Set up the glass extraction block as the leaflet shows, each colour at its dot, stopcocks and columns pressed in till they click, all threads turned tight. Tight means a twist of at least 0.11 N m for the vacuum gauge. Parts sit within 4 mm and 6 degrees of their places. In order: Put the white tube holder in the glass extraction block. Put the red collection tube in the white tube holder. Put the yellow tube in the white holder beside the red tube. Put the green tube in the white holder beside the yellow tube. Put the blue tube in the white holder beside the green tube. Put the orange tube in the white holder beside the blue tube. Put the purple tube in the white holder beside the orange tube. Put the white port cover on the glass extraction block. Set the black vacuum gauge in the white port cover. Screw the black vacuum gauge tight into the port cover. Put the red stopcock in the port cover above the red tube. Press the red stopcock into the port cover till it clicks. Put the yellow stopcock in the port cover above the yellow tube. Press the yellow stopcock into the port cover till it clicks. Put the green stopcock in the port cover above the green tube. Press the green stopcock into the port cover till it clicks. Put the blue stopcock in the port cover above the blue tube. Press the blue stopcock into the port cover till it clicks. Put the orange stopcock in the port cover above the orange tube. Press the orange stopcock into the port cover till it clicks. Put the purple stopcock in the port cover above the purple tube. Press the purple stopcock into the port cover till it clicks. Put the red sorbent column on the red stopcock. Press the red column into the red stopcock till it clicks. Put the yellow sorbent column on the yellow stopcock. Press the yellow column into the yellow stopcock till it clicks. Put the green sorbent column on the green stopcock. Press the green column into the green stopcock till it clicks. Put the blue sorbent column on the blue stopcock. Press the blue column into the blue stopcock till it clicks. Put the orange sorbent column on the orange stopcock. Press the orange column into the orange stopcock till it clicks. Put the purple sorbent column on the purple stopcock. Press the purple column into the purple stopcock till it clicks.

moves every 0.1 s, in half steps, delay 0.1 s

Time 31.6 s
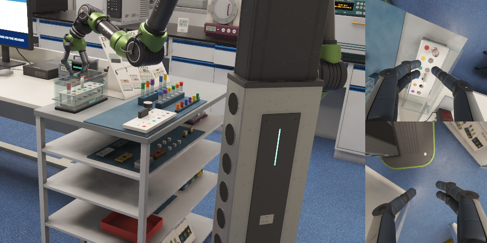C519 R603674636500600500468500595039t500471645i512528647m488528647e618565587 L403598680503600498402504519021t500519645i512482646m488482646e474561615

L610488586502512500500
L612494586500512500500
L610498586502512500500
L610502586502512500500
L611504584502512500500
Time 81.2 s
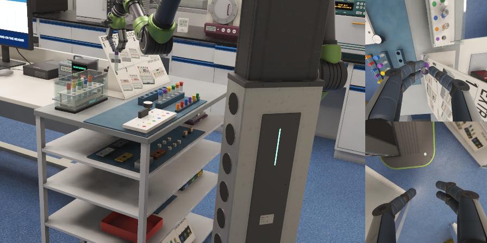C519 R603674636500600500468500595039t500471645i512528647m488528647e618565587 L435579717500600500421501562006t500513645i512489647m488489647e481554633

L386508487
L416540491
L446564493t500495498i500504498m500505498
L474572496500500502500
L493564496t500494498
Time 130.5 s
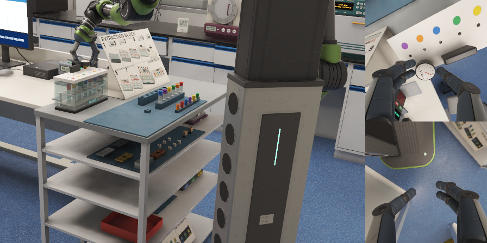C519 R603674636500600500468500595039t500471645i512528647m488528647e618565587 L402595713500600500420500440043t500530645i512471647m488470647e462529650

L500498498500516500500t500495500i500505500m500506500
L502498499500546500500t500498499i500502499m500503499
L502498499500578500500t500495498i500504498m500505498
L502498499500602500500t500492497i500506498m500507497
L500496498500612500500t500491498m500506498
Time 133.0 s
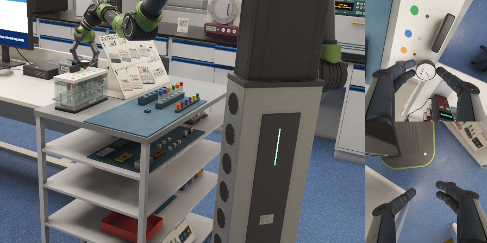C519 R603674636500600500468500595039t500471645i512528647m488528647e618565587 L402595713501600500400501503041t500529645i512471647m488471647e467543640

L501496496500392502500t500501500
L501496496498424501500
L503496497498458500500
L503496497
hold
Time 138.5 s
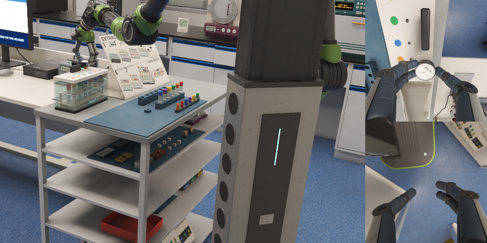C519 R603674636500600500468500595039t500471645i512528647m488528647e618565587 L402595713500600499417501555032t500525645i512476647m488476647e467548634

L500496500502514500500
hold
hold
L502496499500496500500t500493499i500505499m500506499
L502496499500494500500t500498500i500502500m500502500
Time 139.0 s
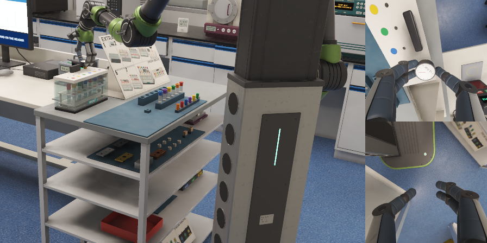C519 R603674636500600500468500595039t500471645i512528647m488528647e618565587 L402595713500600500428500569032t500525645i512476647m488475647e466548632

L502496499500490500500t500501500i500499500m500499500
L503498497500484500500t500502500i500498500m500498500
L503498497500454500500t500503500i500497500m500497500
L503498497500422500500t500503500i500496500m500497500
L503498497500398500500
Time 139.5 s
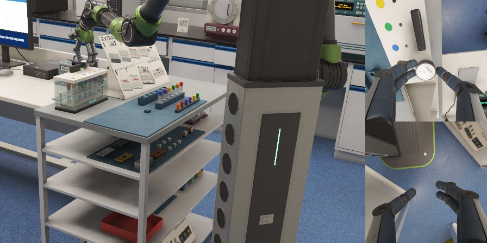C519 R603674636500600500468500595039t500471645i512528647m488528647e618565587 L402595713500600500417501556038t500528646i512473647m488473647e467548633

L500498498500388502500m500498500
L500498498500386502500
L500498498500384502500
L503498497500386502500t500501500
L501496496500392502500
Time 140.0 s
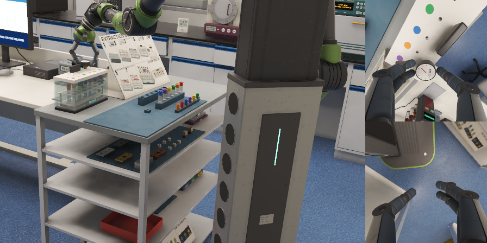C519 R603674636500600500468500595039t500471645i512528647m488528647e618565587 L402595713501600500402501478042t500530646i512471647m488470647e466540642

L501496496500424502500
L501494496500458500500
L503496497498486500500
hold
hold
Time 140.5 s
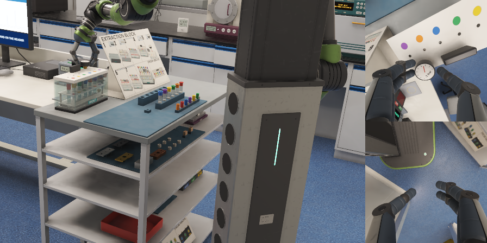C519 R603674636500600500468500595039t500471645i512528647m488528647e618565587 L402595713500600500421500439043t500531646i512471647m488470647e462528650

hold
L502498499500504500500t500496500i500505500m500505500
L502498499500506500500t500495500i500506500m500506500
L502498499500510500500t500495500m500506500
L501498496502516500500t500495500i500506500m500502500
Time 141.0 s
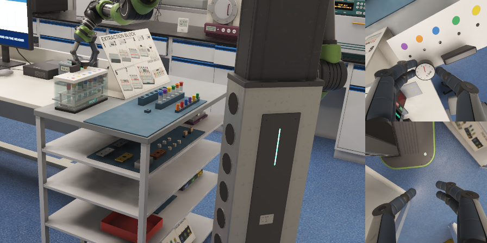C519 R603674636500600500468500595039t500471645i512528647m488528647e618565587 L402595713500600500419500441036t500527646i512475647m488474647e462528651

L500498498502546500500t500498499i500502499m500503499
L500500498500578500500t500495498i500504498m500505498
L502498499500602500500t500492498i500506498m500508498
L500498498500612500500t500491498i500507498m500508498
L500498498502614500500
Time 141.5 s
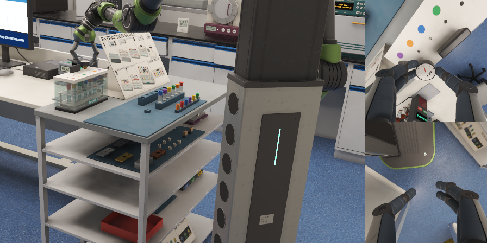C519 R603674636500600500468500595039t500471645i512528647m488528647e618565587 L402595713501600500401500483033t500526645i512476646m488476647e465538644

L500498500502616500500
L502498500502614500500
L502498500502608500500
L500496498501576502500
L500496498501542502500
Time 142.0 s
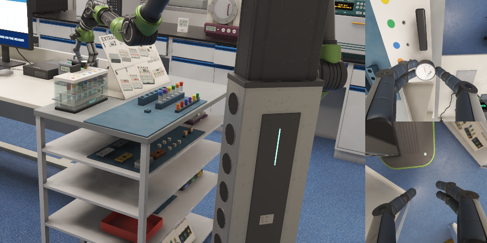C519 R603674636500600500468500595039t500471645i512528647m488528647e618565587 L402595713500600500421501561032t500525645i512476646m488476647e467547634

hold
hold
hold
L502498499500496500500t500494499i500505499m500506499
L502498499500494500500t500498500i500502500m500502500
L502498499500490500500t500501500i500499500m500499500
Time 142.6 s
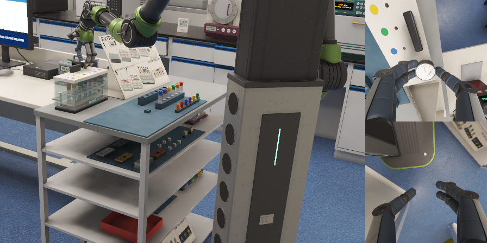C519 R603674636500600500468500595039t500471645i512528647m488528647e618565587 L402595713500600500428500569033t500525645i512476646m488475647e467549632

L502498499500484500500t500502500i500498500m500498500
L502498499500454500500t500503500i500496500m500497500
L503498497500422500500t500503500i500496500m500496500
L501498496500398500500
L501498496500388500500
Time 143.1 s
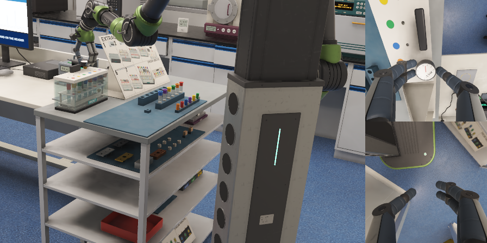C519 R603674636500600500468500595039t500471645i512528647m488528647e618565587 L402595713500600500417500556038t500528646i512473647m488473647e467547634

L500498498500386500500
L500496498500384502500
L500496498500386502500
L501496496500392502500
L501496496500422502500
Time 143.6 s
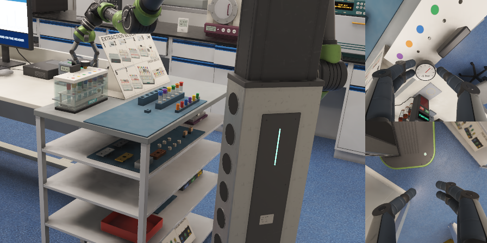C519 R603674636500600500468500595039t500471645i512528647m488528647e618565587 L402595713500600501405501470043t500530646i512471647m488470647e465537645

hold
L503496497t500501500
hold
hold
L502498499500504500500t500495500i500505500m500505500
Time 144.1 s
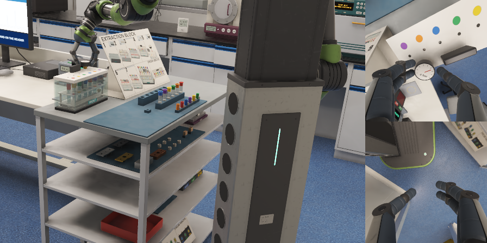C519 R603674636500600500468500595039t500471645i512528647m488528647e618565587 L402595713499600500420500439043t500531646i512471647m488470647e462528650

L502498499500506500500m500506500
L502498499500508500500t500495500i500505500m500506500
L502498499500516500500t500494500i500505500m500502500
L500498498500546500500t500498499i500501499m500503499
L500500498500578500500t500495498i500504499m500505498
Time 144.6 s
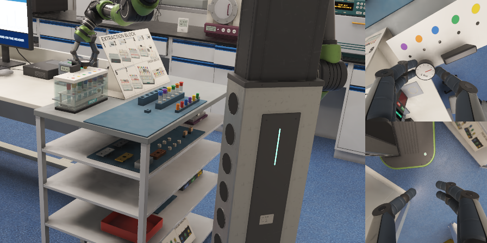C519 R603674636500600500468500595039t500471645i512528647m488528647e618565587 L402595713500600500418500443034t500526646i512475647m488474647e462530650

L500500498500602500500t500492497i500506498m500508498
L502498499500612500500t500491497i500507498m500508498
L502498499500614500500
L502498499500616500500
L500496500502616500500t500492498
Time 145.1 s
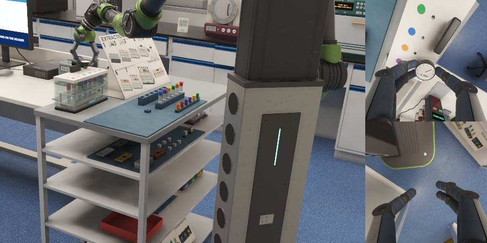C519 R603674636500600500468500595039t500471645i512528647m488528647e618565587 L402595713501600500400501500032t500525645i512476646m488475647e467543640

L500496500502608500500
L500496500504576501500
L500496498502540500500
L500496498502514500500
hold
